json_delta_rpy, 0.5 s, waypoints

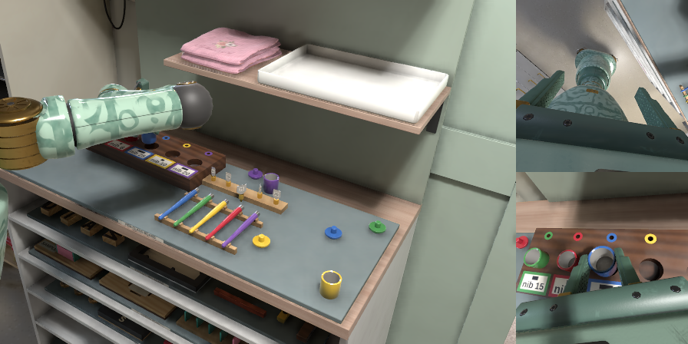R 550 -413 968, 69 -30 -66, -40 -92 0, 39. L 349 -2 1213, 0 0 -100, 0 -100 0, 110. Base. Camera -735 -529 1609, 84 -13 -52, -12 -99 5

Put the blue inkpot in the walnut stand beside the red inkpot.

{"right": {"position": {"x": 0.8, "y": -4.6, "z": -8.1}, "rotation": {"roll": -0.1, "pitch": 0.0, "yaw": -0.1}, "grip": 0.26}, "left": {"position": {"x": 0.2, "y": 0.4, "z": 0.2}}, "base": {"forward": 0.0, "left": -0.2, "turn_left": 0.0}}
